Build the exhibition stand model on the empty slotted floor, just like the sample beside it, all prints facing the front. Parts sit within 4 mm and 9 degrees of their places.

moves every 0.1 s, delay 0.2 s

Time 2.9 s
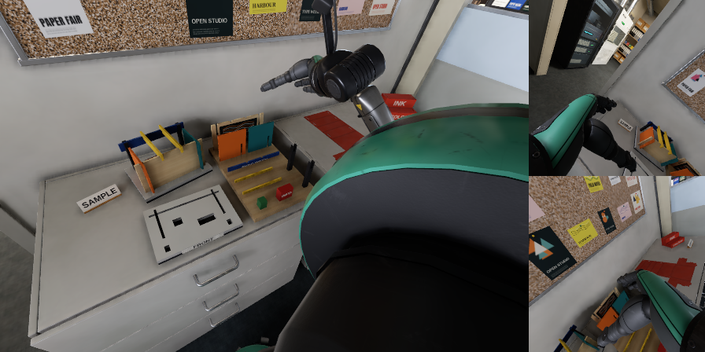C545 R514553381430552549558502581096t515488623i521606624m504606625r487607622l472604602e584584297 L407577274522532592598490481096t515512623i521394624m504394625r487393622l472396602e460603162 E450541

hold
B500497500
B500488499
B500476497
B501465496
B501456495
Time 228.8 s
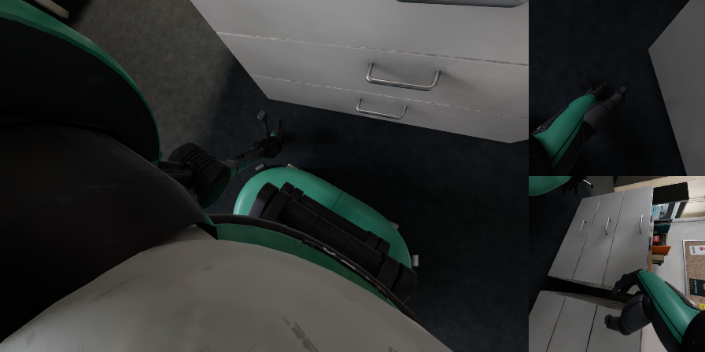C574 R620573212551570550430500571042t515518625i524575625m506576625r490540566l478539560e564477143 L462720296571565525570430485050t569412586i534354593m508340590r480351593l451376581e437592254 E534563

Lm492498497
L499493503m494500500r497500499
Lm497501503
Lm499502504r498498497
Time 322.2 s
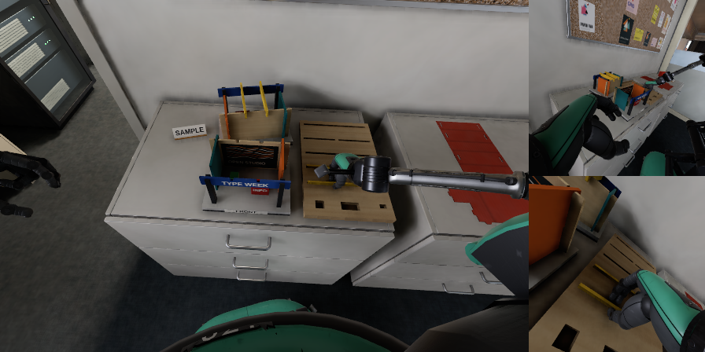C556 R556642342500600504504496600010t515533624i524557626m506558625r490540566l479539559e617552275 L403594298573564475455517413045t515483625i524423625m506423626r490459566l479461560e396583220 E486550

Rt500505500m500495500
Rt500503499i499497499m500499499
Rt500508497i499495497m500498498r500500499l500501499
Rt501513495i498493497m499496497r500500497l501500497
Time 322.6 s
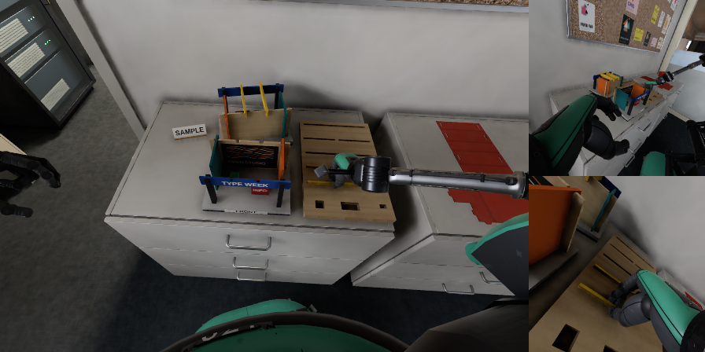C556 R556642342500600504504496600003t515535625i524553626m506553626r490540566l479539559e617552275 L403594298573564475455517413045t515483625i524423625m506423626r490459566l479461560e396583220 E486550

Rt501515495i498493497l501501497
Ri498492497m499495498r500500497
Rr500500497l501500498
Rl500500498
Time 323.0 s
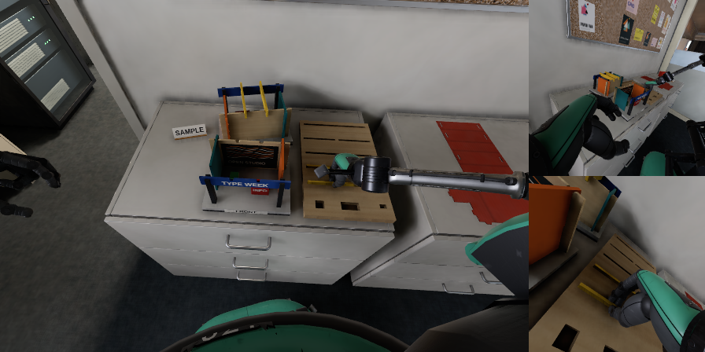C556 R556642342500600504504496600001t515536624i524553626m506553624r490540563l479539557e617552275 L403594298573564475455517413045t515483625i524423625m506423626r490459566l479461560e396583220 E486550

Rr500500497l500500498
hold
R500497500r500501497l500501498
R500491500
R500482500500499500500
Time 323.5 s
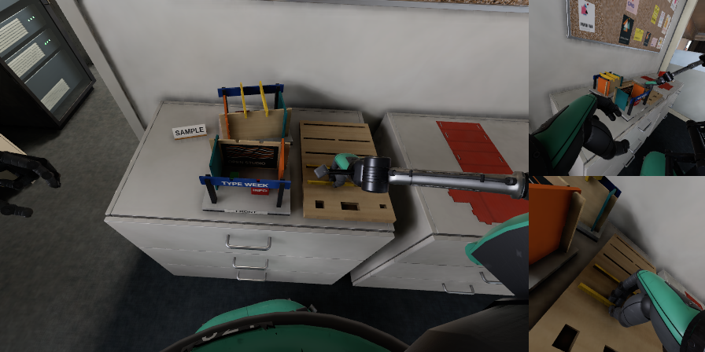C556 R556642342500600504504496600001t515536624i524552626m505553625r491540559l479540554e617552275 L403594298573564475455517413045t515483625i524423625m506423626r490459566l479461560e396583220 E486550

R499472499500495500500r499501498l500501498
R499465499500490500500
R496458500500485500500
R492455500500481500500r500502499
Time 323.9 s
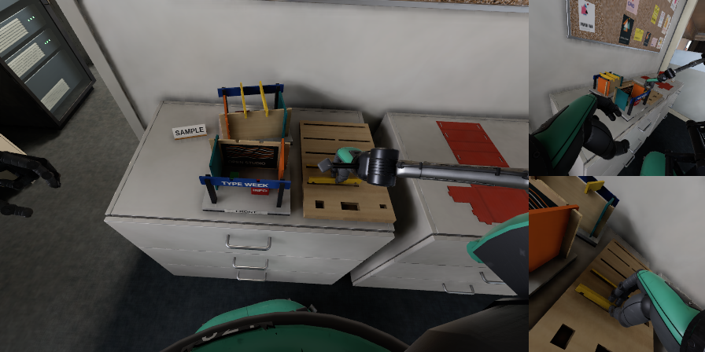C556 R555632342500600504497496600001t515536624i524552626m505553625r490542556l478541551e620546272 L403594298573564475455517413045t515483625i524423625m506423626r490459566l479461560e396583220 E486550

R485457500500479500500
R479462500500479500500
R474469500500479500500
R470475500500479501500
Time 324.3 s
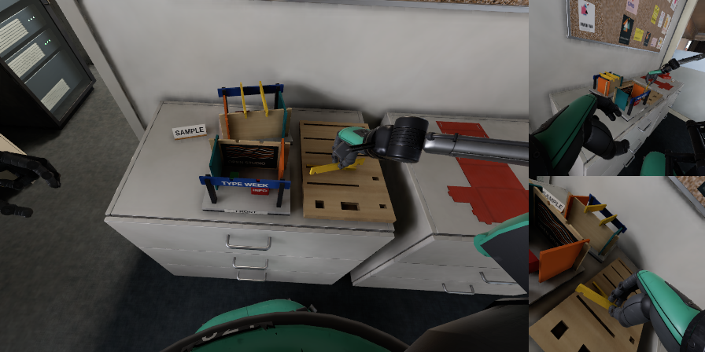C556 R550616342500600504471496596001t515536624i524552626m505553625r490543555l478541551e623539269 L403594298573564475455517413045t515483625i524423625m506423626r490459566l479461560e396583220 E486550

R467480500499479501500
R465484500500480500500
R464487500500480500500
R464490500500479500500
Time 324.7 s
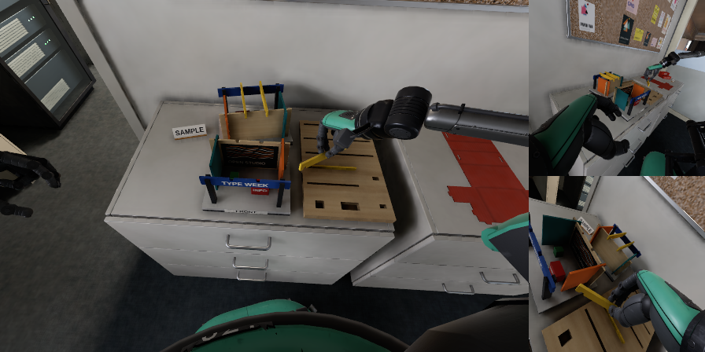C556 R537607342498600503445496583001t515536624i524552626m505553625r490543555l478541551e621541273 L403594298573564475455517413045t515483625i524423625m506423626r490459566l479461560e396583220 E486550

R464492501500479501500
R463494500500479501500e484509523
R463496500500480501500e481510524
R462496500500480500500i497491497e478511525
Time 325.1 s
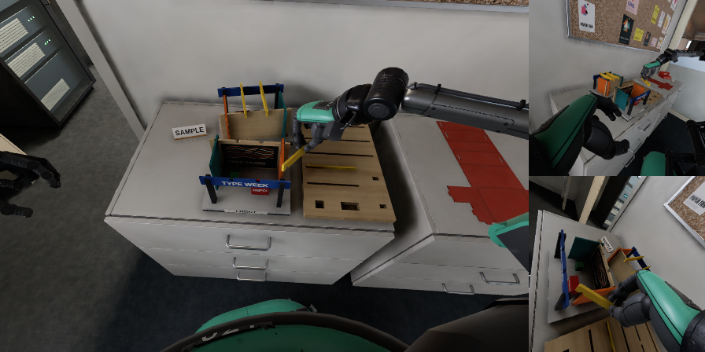C556 R523604342497600502424496564001t515536624i524552626m505553625r490543555l478541551e615546281 L403594298573564475455517413045t515483625i524423625m506423626r490459566l479461560e396583220 E486550

R461497500500480500500
R460497500501479500500
R459498500501479501500
R457499500500479501500
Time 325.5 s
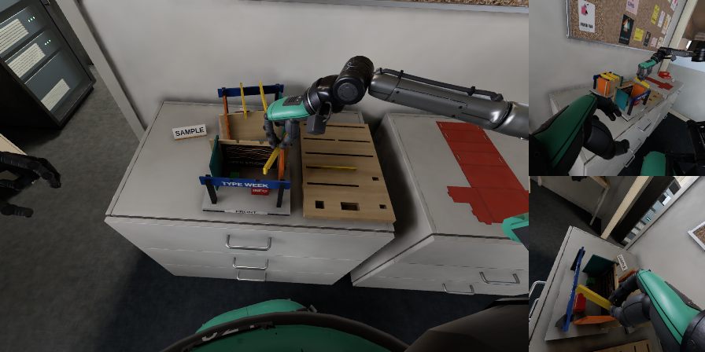C556 R507603342497600501409496540001t514536624i523552626m505553625r490543555l478541551e605551292 L403594298573564475455517413045t515483625i524423625m506423626r490459566l479461560e396583220 E486550

R455502500500480500500
R457505500500482500500
R468512500500486501500
R482515500500490501500
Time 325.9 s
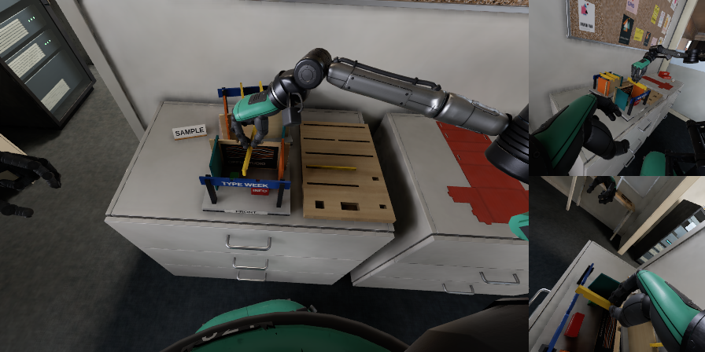C556 R490604341496600500401496514001t514536624i523552626m505553625r490543555l478541551e590556301 L403594298573564475455517413045t515483625i524423625m506423626r490459566l479461560e396583220 E486550

R494512500
hold
R501500500501500500500
hold
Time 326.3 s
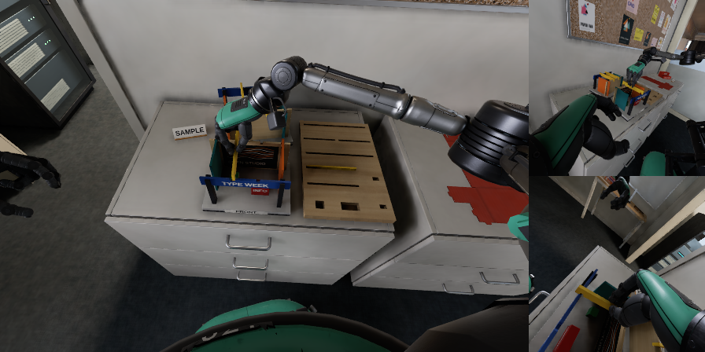C556 R485608341496600499400496504001t514536624i523552626m505553625r490543555l478541551e585558303 L403594298573564475455517413045t515483625i524423625m506423626r490459566l479461560e397583220 E486550

hold
R500500500500501501500
R499501499500502503500
R499502499500503504500e505499498
R499502499500504503500
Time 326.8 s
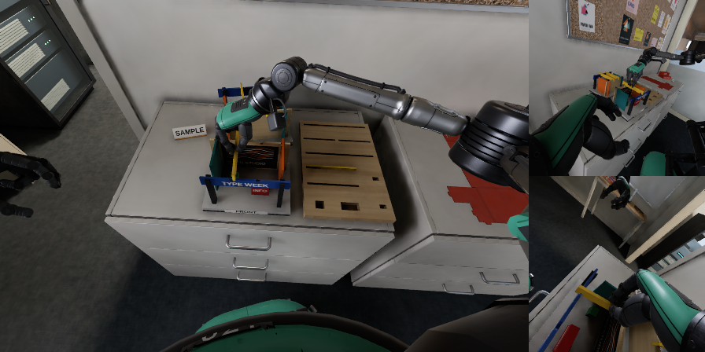C556 R485608341495600500400495505001t514536624i523552626m505553625r490543555l478541551e586559302 L403594298573564475455517413045t515483625i524423625m506423626r490459566l479461560e396583220 E486550

R499501499500503502500
R499501499
hold
hold
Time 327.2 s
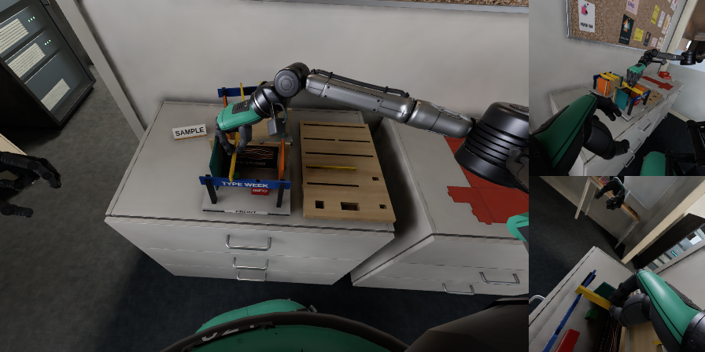C556 R484609341491600500401491509001t514536624i523552626m505553625r490543555l478541551e587558302 L403594298573564475455517413045t515483625i524423625m506423626r490459566l479461560e396583220 E486550

hold
R500501500
R500503501
R500505501499500500500
R500506500
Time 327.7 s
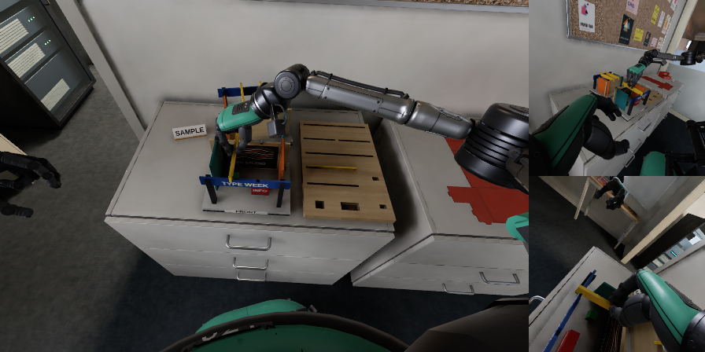C556 R484609341491600500401491509001t514536624i523552626m505553625r490543555l478541551e587559302 L403594298573564475455517413045t515483625i524423625m506423626r490459566l479461560e396583220 E486550

R500506500
R501507500
R500506500
R500505499
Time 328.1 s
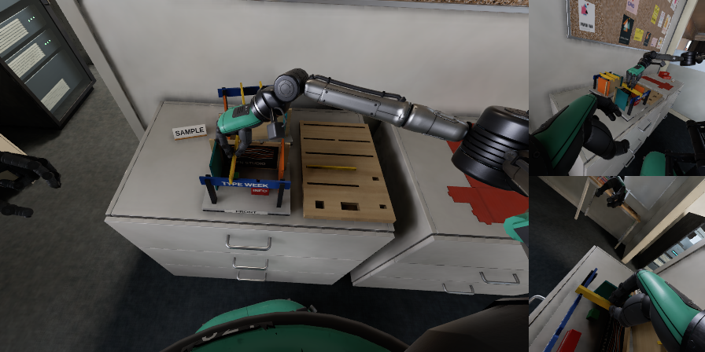C556 R484612341491600499401491509001t514536624i523552626m505553625r490543555l478541551e586560302 L403594298573564475455517413045t515483625i524423625m506423626r490459566l479461560e396583220 E486550

R500503500
hold
hold
Rt502513496m500496498
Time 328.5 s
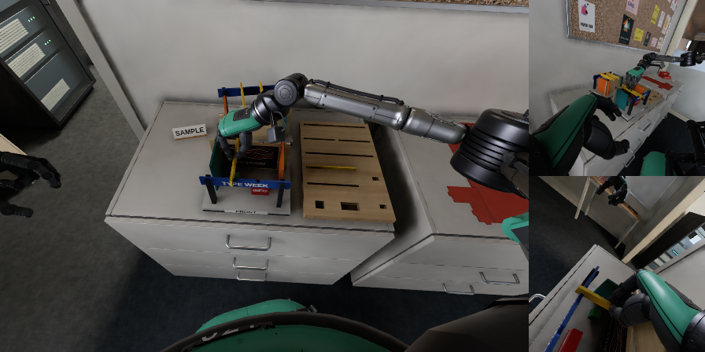C556 R484614341491600499401491509001t514536624i523552626m505553625r490543555l478541551e586560301 L403594298573564475455517413045t515483625i524423625m506423626r490459566l479461560e396583220 E486550

Rt501506498i499496498m500498499
R500501500t500499500i500501500m500501500
hold
Rt500499500i500502500m500502500
Rt500498500i500502500m500502500
Rt500497500i500503500m500503500
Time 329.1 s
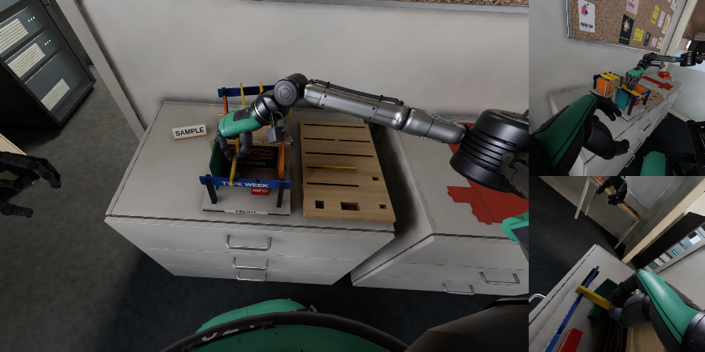C556 R484614341491600499401491509004t514534624i523553626m506554625r490543555l478541551e586560301 L403594298573564475455517413045t515483625i524423625m506423626r490459566l479461560e396583220 E486550

Rt501491500i500513500m500509500r500499502l501498502
Rt501487500i500516500m500515500r500498506l501498505
Ri500515499m500514500r500498504l500499504
Rt500494500m501509500r500499507l500499503
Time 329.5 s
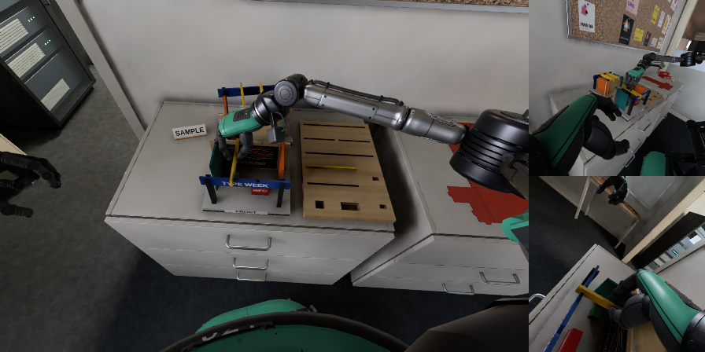C556 R484614341491600499401491509017t515529624i523561626m506561625r490543557l479540552e586560301 L403594298573564475455517413045t515483625i524423625m506423626r490459566l479461560e396583220 E486550

Rt500499500r500499505l500500502
Rr500499505
R500498499t500507500i500496500m500496500l501500504
R500495499t500506500
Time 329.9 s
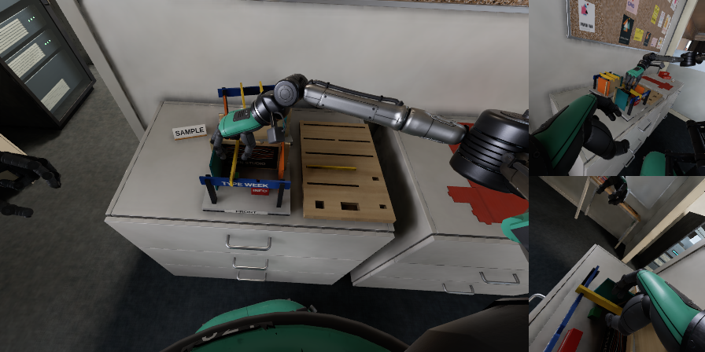C556 R484614341491600499401491509037t515521624i523572625m506572625r490540564l478539556e586560301 L403594298573564475455517413045t515483625i524423625m506423626r490459566l479461560e396583220 E486550

R500490500m500496500
R500485500500501500500t500503500i500496500m500496500
R506478501500505500500i500499500m500499500
R518472503500512500500t501507498i500497499m500497499r500500498l500500498
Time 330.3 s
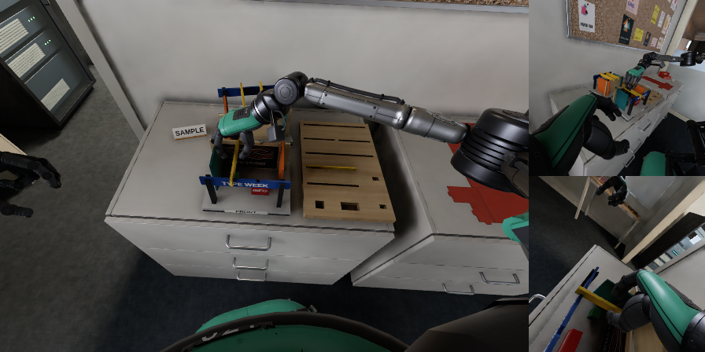C556 R484612341491600499401491509027t515527624i523568625m506568625r490540566l479539560e587559302 L403594298573564475455517413045t515483625i524423625m506423626r490459566l479461560e396583220 E486550

R531475506499518500500t500500499i500501500m500500501r499500500l499500500
R540487508499521499500t500504499i500498500m500498500r500500499l500500499
R544500509499521499500t500507499i500496500m500496499r500501498l500501498
R543506509499521499500t501511498i500494499m500494498r500500497l501501497
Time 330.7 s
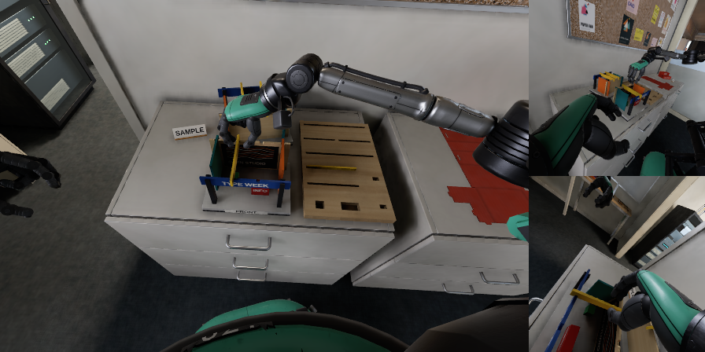C556 R492602343491600501404491527021t516530623i523566625m506566625r490540565l478539559e597554297 L403594298573564475455517413045t515483625i524423625m506423626r490459566l479461560e397583220 E486550

R541509509499521499500t500496501i500501500m500500501r500500501l500500501
R539509508499521499500m500503501l500500502
R539510508499521499500t499491502
R538510507500520499500r500500501l500500501
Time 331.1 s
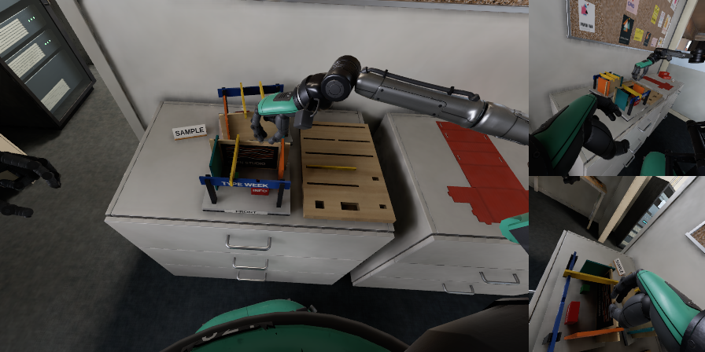C556 R509605347492600502416493554013t516535623i523563624m506563625r490540564l479540558e607551289 L403594298573564475455517413045t515483625i524423625m506423626r490459566l479461560e396583220 E486550

R537511508500520499500
R537512508499521498500
R536512508499521498500
R536513507499521499500
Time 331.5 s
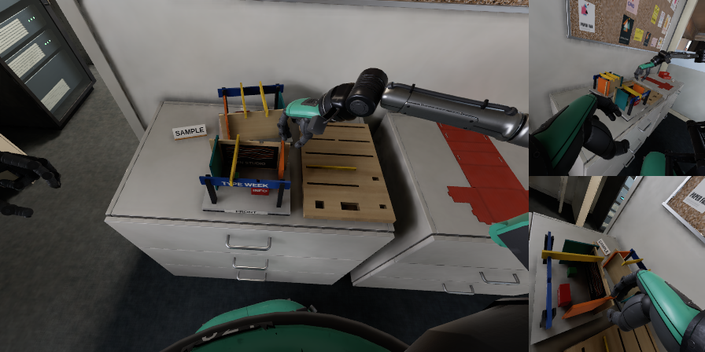C556 R525609350494600503434494575022t515529624i523566625m506565625r490540566l478540559e614549282 L403594298573564475455517413045t515483625i524423625m506423626r490459566l479461560e396583220 E486550

R536516507499521499500
R537518508500521499500
R536521508500521499500
R535525508499521499500e502500497
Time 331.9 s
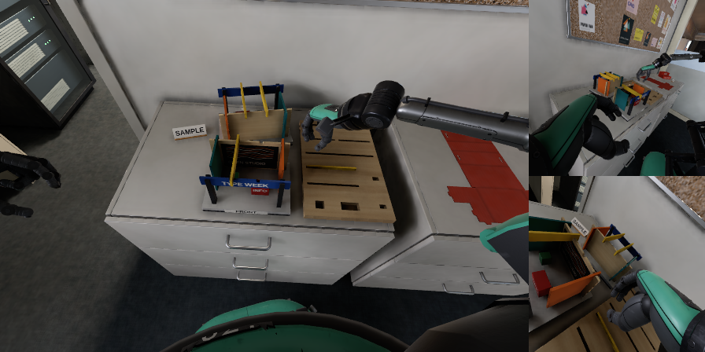C556 R539615353497600503459496591022t515529624i523566625m506565625r490540566l478539559e617547278 L403594298573564475455517413045t515483625i524423625m506423626r490459566l479461560e396583220 E486550

R530532507499521499500
R524539506500521498500
R515543502499518499500
R507538501500513499500
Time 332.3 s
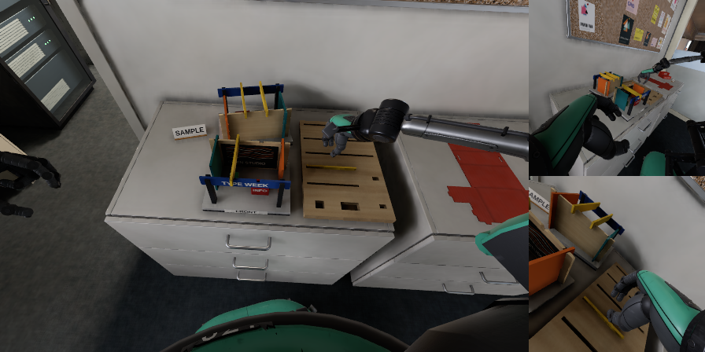C556 R552626357499600503487497599022t515529624i523566625m506565625r490540566l478539559e617550278 L403594298573564475455517413045t515483625i524423625m506423626r490459566l479461560e396583220 E486550

R502526500500508499500
R499512500
hold
hold
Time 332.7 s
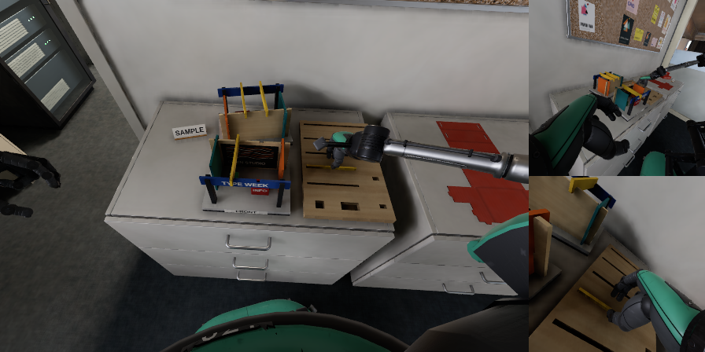C556 R555639357501600503503497600022t515529624i523566625m506565625r490540566l478539559e613556279 L403594298573564475455517413045t515483625i524423625m506423626r490459566l479461560e396583220 E486550

hold
R501501500
R502503500
R503505499500501501500
R503505499
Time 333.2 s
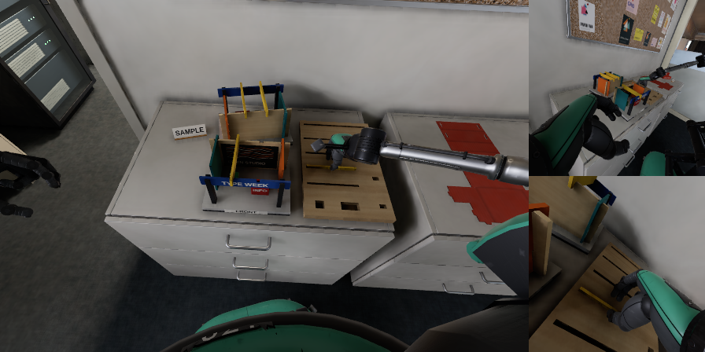C556 R555639357501600503503497600022t515529624i523566625m506565625r490540566l478539559e613556279 L403594298573564475455517413045t515483625i524423625m506423626r490459566l479461560e396583220 E486550

R503505500
R502505500
R501506500
R501506500
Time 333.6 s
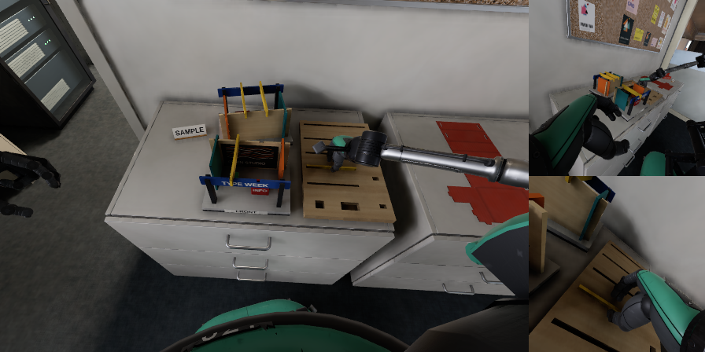C556 R556641357500600503504497600022t515529624i523566625m506565625r490540566l478539559e613557279 L403594298573564475455517413045t515483625i524423625m506423626r490459566l479461560e396583220 E486550

R500505500
R500500500
hold
R500500500
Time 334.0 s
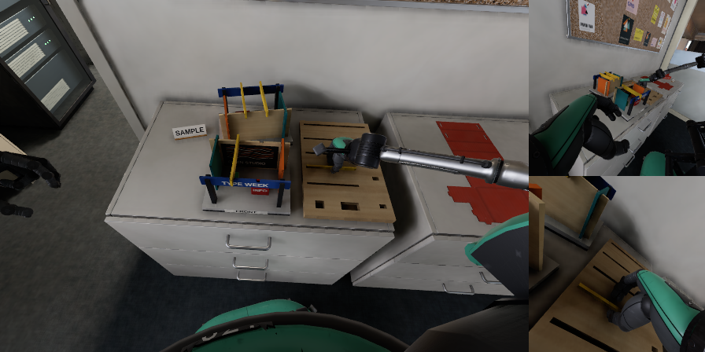C556 R556643357500600503504497600022t515528624i523566625m506565625r490540566l478539559e613557279 L403594298573564475455517413045t515483625i524423625m506423626r490459566l479461560e396583220 E486550

hold
hold
hold
Rt500503500i500499500m500497500
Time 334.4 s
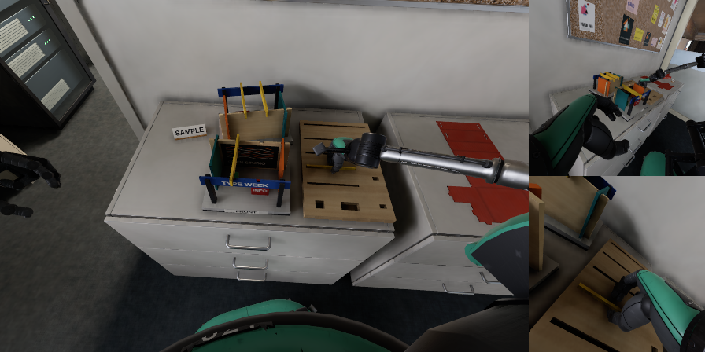C556 R557642357500600503504497600022t515529624i523566625m506565625r490540566l478539559e613557279 L403594298573564475455517413045t515483625i524423625m506423626r490459566l479461560e396583220 E486550

Rt500505500i500497500m500496500
Rm500496500
Rt500504500i500497500m500495500
Rt500504500i500497500m500495500
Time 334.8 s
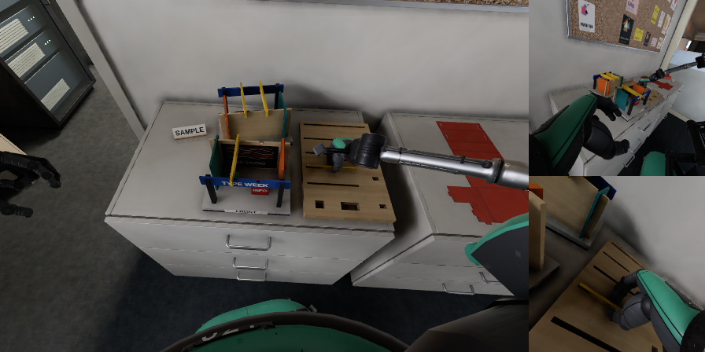C556 R556643357500600503504497600015t515532624i523563625m506562625r490540566l478539559e613557279 L403594298573564475455517413045t515483625i524423625m506423626r490459566l479461560e396583220 E486550

Rt500504500m500495500
Rt500504500i500497500m500495500
Rt500504500i500497500m500495500
Rt500505500i500497501m500495500
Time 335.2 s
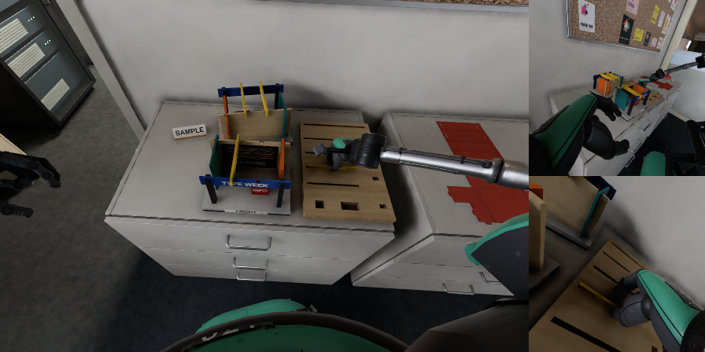C556 R556642357500600503504497600007t515536624i523560625m506556625r490540566l478539559e613557279 L403594298573564475455517413045t515483625i524423625m506423626r490459566l479461560e396583220 E486550

Rt500500499i500497501m500500499
Rt500500499i500496500m500501499
Ri500494499
Ri500494500
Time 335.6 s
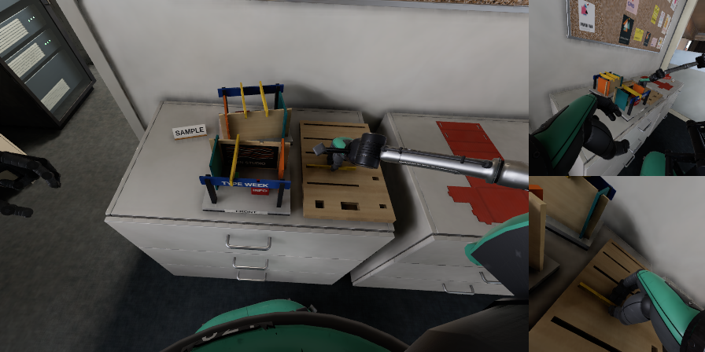C556 R557643357500600503504497600005t515536624i523557626m507555625r490540566l478539559e613557279 L403594298573564475455517413045t515483625i524423625m506423626r490459566l479461560e396583220 E486550

Rt501506499i500498499m499497499
Rt501511497i499496498m499495498r500500497l501500498
Rt502516495i498495496m499493497
Rt501514495m500494497r500500497l501500497
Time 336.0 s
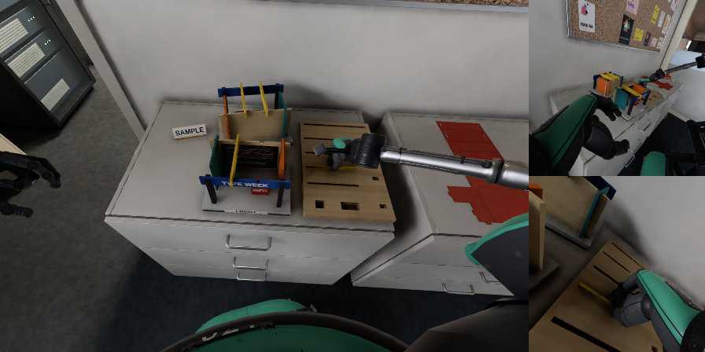C556 R557643357500600503504497600002t515537624i524554626m506554625r490540565l478539559e613557279 L403594298573564475455517413045t515483625i524423625m506423626r490459566l479461560e396583220 E486550

Ri499493497r500500497
Rr500500497l501500498
Rr500500497l500500498
Rr500500497l500500498
hold
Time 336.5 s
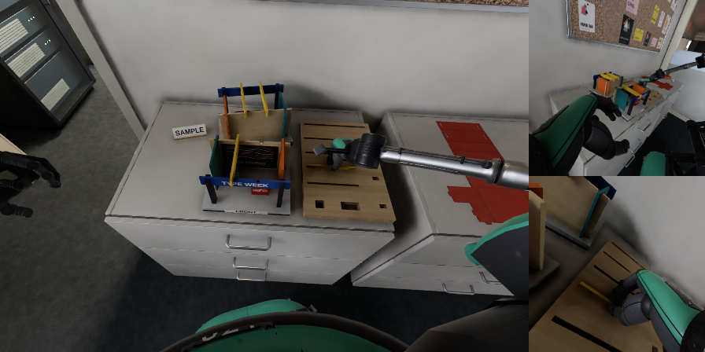C556 R557643357500600503504497600001t515538624i524554625m506554625r490540560l479540555e613557279 L403594298573564475455517413045t515483625i524423625m506423626r490459566l479461560e396583220 E486550

R500495500r500501497l500501498
R500487500
R500478500500498500500
R500471499500493500500r500501499l500501498
R499465499500488500500
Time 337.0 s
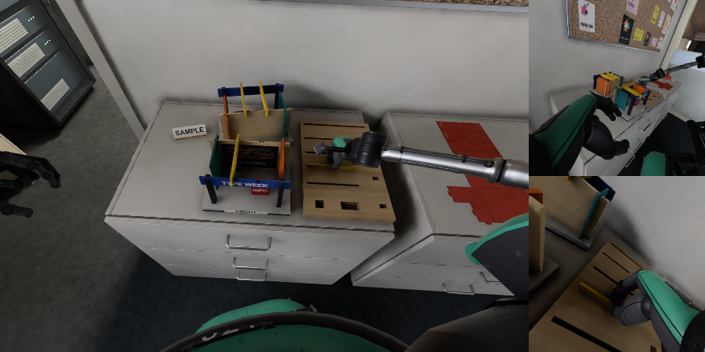C556 R556640357500600503504497600001t515538624i524554625m506554625r490541557l478541553e614555278 L403594298573564475455517413045t515483625i524423625m506423626r490459566l479461560e396583220 E486550

R497460499500483500500
R494460498500480500500t502513496r499502499
R490462497500479500500
R486466496500479500500
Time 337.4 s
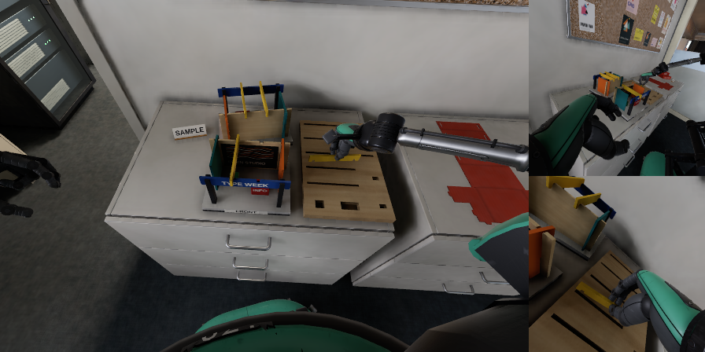C556 R556626357500600503486497599001t515538624i524554625m506554625r490541556l478541551e619547275 L403594298573564475455517413045t515483625i524423625m506423626r490459566l479461560e396583220 E486550

R482470495500479500500
R478475494500479500500
R475479493500480500500
R472483492500480501500
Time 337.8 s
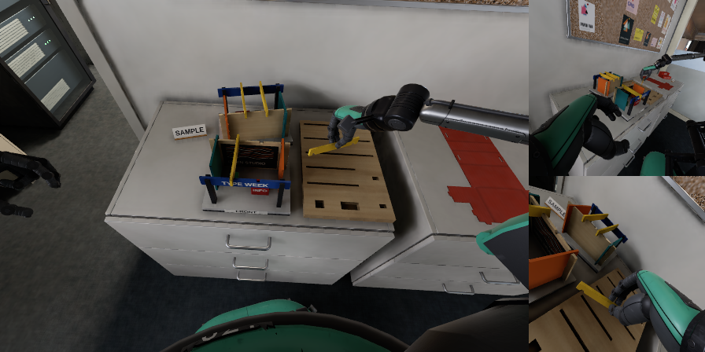C556 R550613355499600503458497591001t515538624i524554625m507554625r490543556l478541551e620542274 L403594298573564475455517413045t515483625i524423625m506423626r490459566l479461560e396583220 E486550

R471486492500479501500
R471489492499479500500
R470491491500479500500
R469493491500479500500
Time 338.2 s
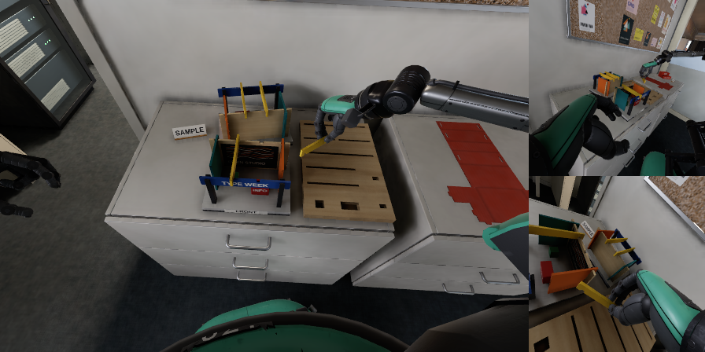C556 R539606352498600503434497575001t515538624i524554625m507554625r490543556l478541551e618544277 L403594298573564475455517413045t515483625i524423625m506423626r490459566l479461560e396583220 E486550

R469494491500479500500e488506516
R468495491500480500500
R467497491500480500500
R466499490500480500500
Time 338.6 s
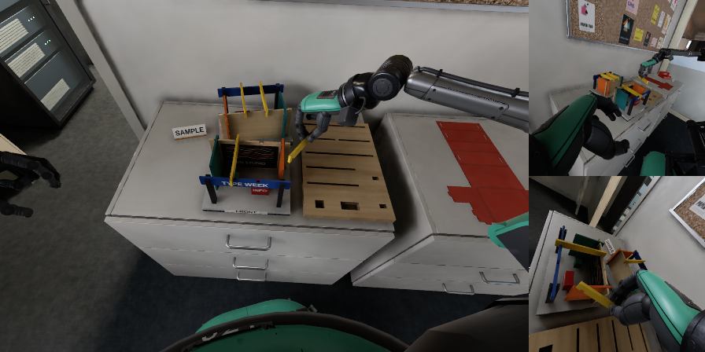C556 R526603348498600502416497554001t515538624i524554625m507554625r490543556l478541551e613547284 L403594298573564475455517413045t515483625i524423625m506423626r490459566l479461560e396583220 E486550

R465498490500479500500
R463500490500479500500
R461502489500480501500
R467508491500483501500
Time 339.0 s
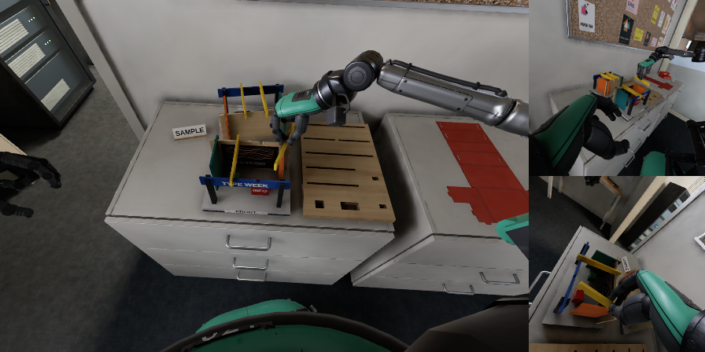C556 R513603344498600501404497528001t515538624i524554625m507554625r490543556l478541551e605552292 L403594298573564475455517413045t515483625i524423625m506423626r490459566l479461560e396583220 E486550

R479515494500487500500
R491515497500492500500
hold
R500501500
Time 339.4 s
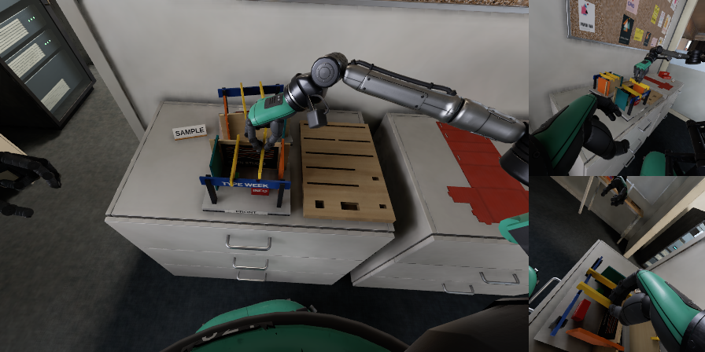C556 R501607341497600500400497506001t515538624i524554625m507554625r490543556l478541551e597557296 L403594298573564475455517413045t515483625i524423625m506423626r490459566l479461560e397583220 E486550

hold
hold
hold
R500502500502500500500
R500504500503500501500
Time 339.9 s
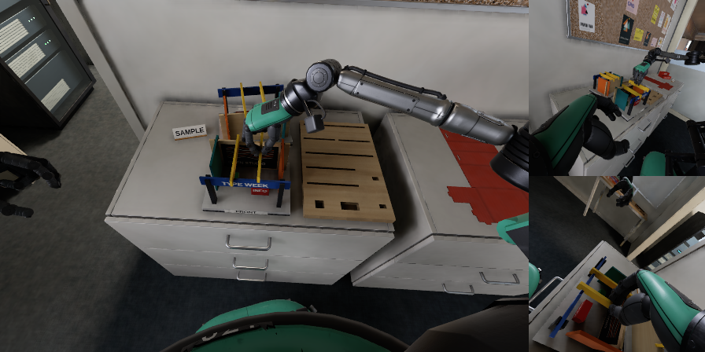C556 R501608341497600500400497505001t515538624i524554625m507554625r490543556l478541551e597557296 L403594298573564475455517413045t515483625i524423625m506423626r490459566l479461560e396583220 E486550

R500506499503500501500
R500506500
R500506500
R500505500e500498501
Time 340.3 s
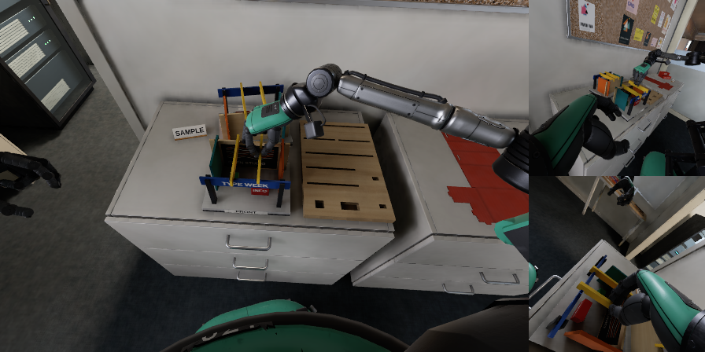C556 R501610341496600503400496504001t515538624i524554625m507554625r490543556l478541551e597558295 L403594298573564475455517413045t515483625i524423625m506423626r490459566l479461560e396583220 E486550

R500505500
R500505500
R500506499
R500506500
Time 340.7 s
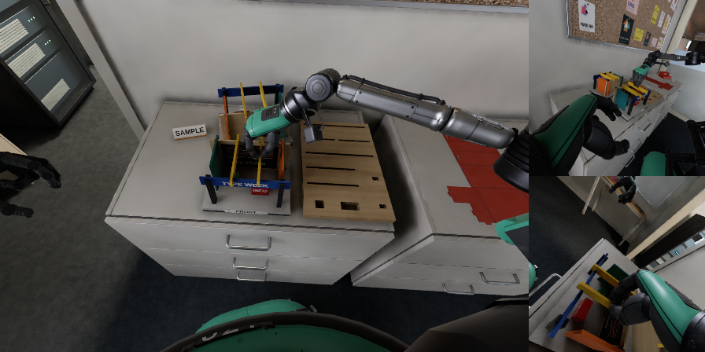C556 R501612341496600503400496504001t515538624i524554625m507554625r490543556l478541551e597557296 L403594298573564475455517413045t515483625i524423625m506423626r490459566l479461560e396583220 E486550

hold
hold
hold
R500500500t501509497i498496498m500495498
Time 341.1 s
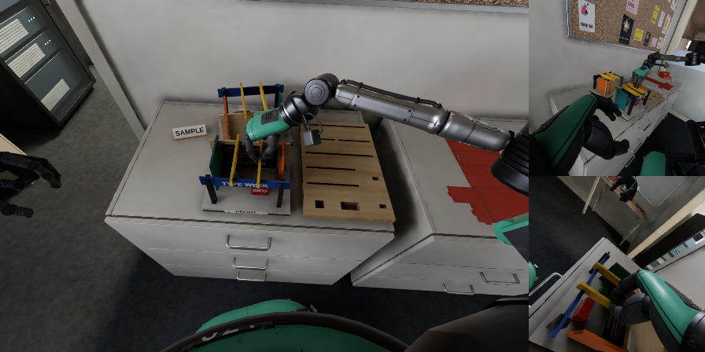C556 R501614341496600503400496504001t515538624i524554625m507554625r490543556l478541551e597558296 L403594298573564475455517413045t515483625i524423625m506423626r490459566l479461560e396583220 E486550

Rt500502500i500499500m500499500
Rt500499500i500501500m500501500
Rt500499500i501501500m500502500
R501501500t500498500i500502500
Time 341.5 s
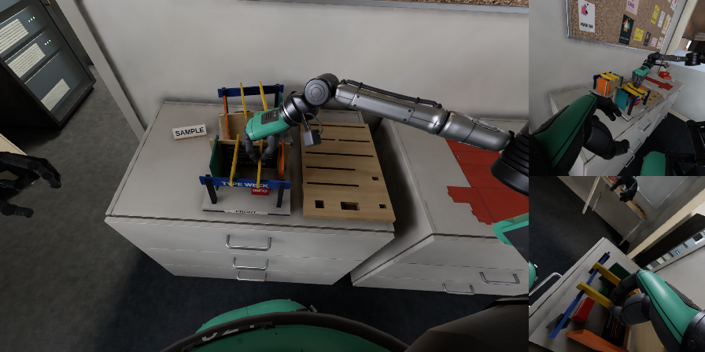C556 R501614341496600503400496504004t515536625i524556625m507556625r490543556l478541551e597558296 L403594298573564475455517413045t515483625i524423625m506423626r490459566l479461560e396583220 E486550

Rt500498500i500503500m500503500
Rt500493500i500507500m500507500r500499502l500499501
Rt500488500i500512500m500512500r501497503l501497503
Rt500488500i500514500m500513500r500498506l501498505
Rt500491500r500499504
